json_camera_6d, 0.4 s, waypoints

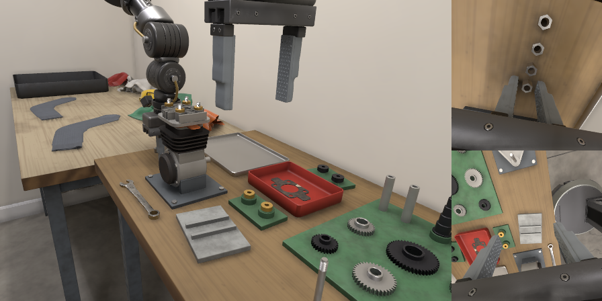R 35 -64 359, -3 93 37, -84 18 -52, 76. L -147 19 817, -4 93 38, 83 -18 52, 26. Base. Camera 339, 3 -93 -37
{"right": {"position": [0.035, -0.064, 0.359], "rotation": [0.544, 0.328, -0.772, -0.838, 0.177, -0.516], "gripper": 0.076}, "left": {"position": [-0.147, 0.019, 0.817], "rotation": [-0.553, -0.333, 0.764, 0.833, -0.180, 0.524], "gripper": 0.026}, "base": [0.000, 0.000, 0.000]}

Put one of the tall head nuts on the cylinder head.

{"right": {"position": [0.035, -0.064, 0.359], "rotation": [0.544, 0.328, -0.772, -0.839, 0.177, -0.515], "gripper": 0.076}, "left": {"position": [-0.147, 0.018, 0.817], "rotation": [-0.553, -0.333, 0.764, 0.833, -0.180, 0.524], "gripper": 0.000}, "base": [0.000, 0.000, 0.000]}
